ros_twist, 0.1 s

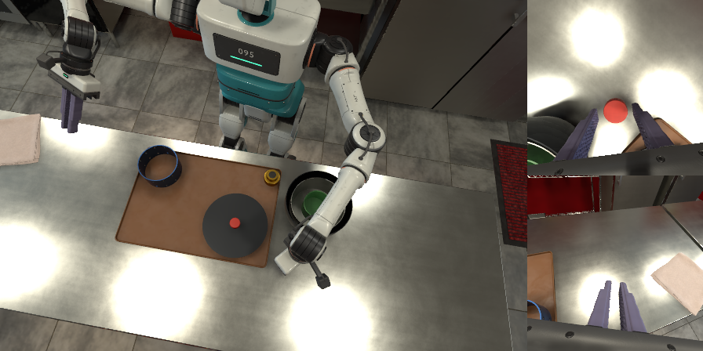R 515 -387 1148, 64 -18 -75, -26 -96 0, 14. L 615 321 997, 0 0 -100, 85 -53 0, 64. Camera 744 246 1883, -36 -10 -93, -34 94 3

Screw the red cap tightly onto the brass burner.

right_twist: {linear: {x: 0.000, y: 0.000, z: 0.000}, angular: {x: 0.00, y: 0.00, z: 0.00}}
right_gripper: {position: 0.014}
left_twist: {linear: {x: -0.004, y: -0.002, z: -0.035}, angular: {x: 0.00, y: 0.00, z: 0.00}}
left_gripper: {position: 0.064}
